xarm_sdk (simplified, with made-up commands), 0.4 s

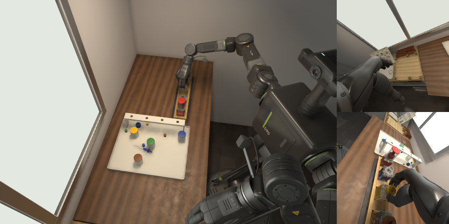R 231 -616 122, -1 0 -100, 72 69 0, 25, tips 15 26 124, 24 66 125, 6 66 125, -10 41 57, -22 41 51. L 477 234 561, 0 0 -100, -100 0 0, 96, tips 15 12 123, 21 -106 124, 4 -106 125, -13 -107 122, -28 -104 102. Base. Camera 618 339 1154, -17 -59 -79, -96 28 0
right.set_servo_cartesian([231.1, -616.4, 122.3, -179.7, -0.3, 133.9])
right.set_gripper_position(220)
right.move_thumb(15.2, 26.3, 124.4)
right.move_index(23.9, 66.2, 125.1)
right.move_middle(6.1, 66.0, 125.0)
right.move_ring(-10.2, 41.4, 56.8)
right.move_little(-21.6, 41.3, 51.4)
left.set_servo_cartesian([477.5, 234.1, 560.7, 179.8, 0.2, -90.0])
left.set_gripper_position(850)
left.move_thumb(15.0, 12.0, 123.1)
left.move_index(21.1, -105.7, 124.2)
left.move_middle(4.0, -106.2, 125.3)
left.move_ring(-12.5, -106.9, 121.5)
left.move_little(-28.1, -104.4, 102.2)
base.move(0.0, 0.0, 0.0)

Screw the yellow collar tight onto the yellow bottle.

right.set_servo_cartesian([230.0, -616.7, 122.4, -180.0, 0.3, 91.7])
right.set_gripper_position(225)
right.move_thumb(15.1, 25.1, 124.4)
right.move_index(23.8, 67.3, 125.2)
right.move_middle(6.2, 67.2, 125.2)
right.move_ring(-10.6, 41.7, 56.6)
right.move_little(-21.3, 41.4, 51.2)
left.set_servo_cartesian([477.1, 234.0, 560.8, 179.8, 0.2, -90.0])
base.move(-0.2, 0.0, 0.0)
